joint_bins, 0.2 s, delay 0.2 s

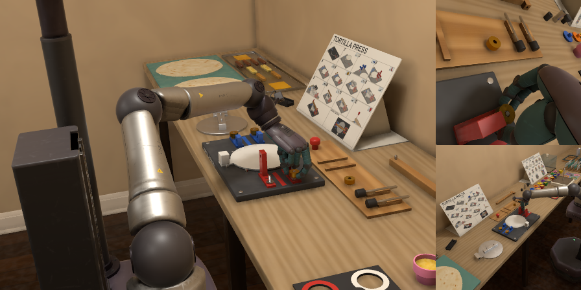R joints -87 61 -65 67 16 75 85, 467 402 46, 0 0 -100, 66 -75 0, 22, tips 13 27 124, 23 64 125, 6 65 125, -9 40 59, -21 40 54. Torso joints 583. Base. Camera -12 -822 682, 20 90 -39, 97 -25 -7

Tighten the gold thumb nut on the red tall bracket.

132 98 150 159 120 70 62 76 128 128 128 128 127 128 128 128 128 128 128 129 128 128 129 128 128 128 128
